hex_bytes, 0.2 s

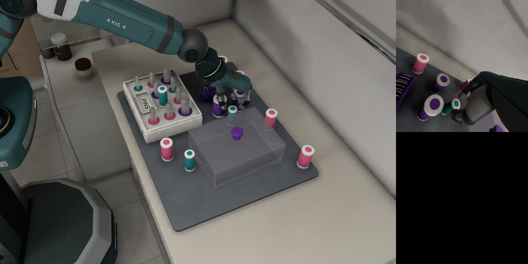R 102 690 692, 0 100 0, 100 0 5, 18, tips 15 24 124, 15 70 125, 7 43 74. Base. Camera 773, 1 76 65, 100 -1 0

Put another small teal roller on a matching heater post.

8017FF87180380E7F7E0A800800800800800800800800800800800800
